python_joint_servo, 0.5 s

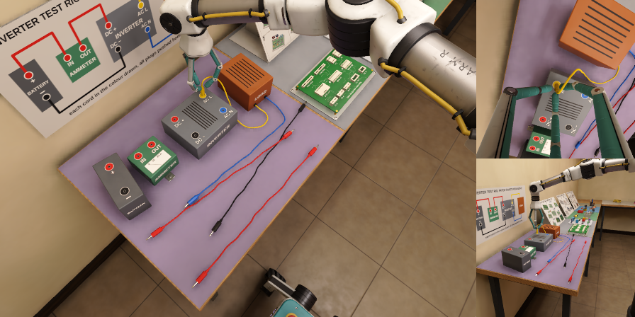R joints 87 26 -112 49 103 -70 -149, 736 -316 115, 1 0 -100, -99 16 -1, 14, tips 0 -15 198, 16 7 199, -7 4 198. Torso joints 464. Base. Camera 267 91 819, 28 -37 -88, -76 -65 3
arm.servo_j([1.517, 0.454, -1.955, 0.854, 1.801, -1.220, -2.604])
arm.gripper.move(0.014)
arm.move_thumb(0.000, -0.015, 0.198)
arm.move_index(0.016, 0.007, 0.199)
arm.move_middle(-0.007, 0.004, 0.198)
torso.move(0.464)
base.move(0.000, 0.000, 0.000)

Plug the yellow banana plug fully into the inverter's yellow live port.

arm.servo_j([1.511, 0.440, -1.951, 0.824, 1.805, -1.235, -2.619])
arm.gripper.move(0.025)
arm.move_thumb(0.000, -0.018, 0.199)
arm.move_index(0.017, 0.009, 0.200)
arm.move_middle(-0.016, 0.009, 0.200)
